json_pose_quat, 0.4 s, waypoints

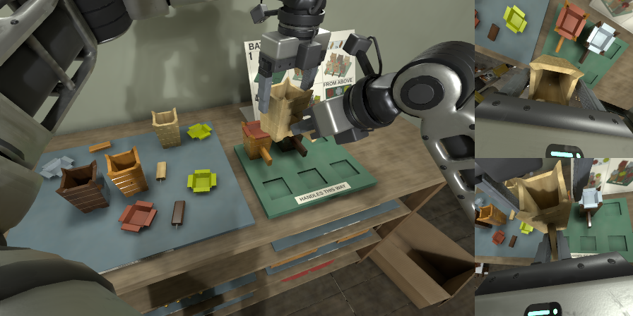R 468 76 1088, 35 60 -72, 84 -55 -6, 13. L 505 126 1114, -1 2 -100, 83 -56 -2, 91. Base. Head 26 45. Camera 113 36 1339, 63 32 -71, 45 -90 0
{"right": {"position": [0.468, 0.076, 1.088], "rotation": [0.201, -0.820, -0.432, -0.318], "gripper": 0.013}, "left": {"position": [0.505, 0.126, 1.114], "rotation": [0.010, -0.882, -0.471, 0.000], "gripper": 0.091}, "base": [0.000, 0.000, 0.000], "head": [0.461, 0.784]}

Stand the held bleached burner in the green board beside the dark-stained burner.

{"right": {"position": [0.468, 0.076, 1.089], "rotation": [0.192, -0.815, -0.437, -0.328], "gripper": 0.000}, "left": {"position": [0.505, 0.126, 1.117], "rotation": [0.006, -0.882, -0.470, 0.000], "gripper": 0.092}}
